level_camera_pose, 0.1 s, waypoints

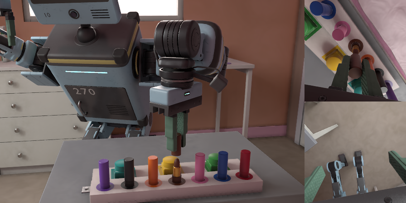R -473 44 910, 0 100 0, -97 0 25, 110. L 48 234 572, 0 100 0, -67 0 -74, 19. Base. Camera 346, 0 25 97, 100 1 0
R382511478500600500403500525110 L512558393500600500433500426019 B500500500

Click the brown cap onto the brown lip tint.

L513559393500600500433500425000 B500500499
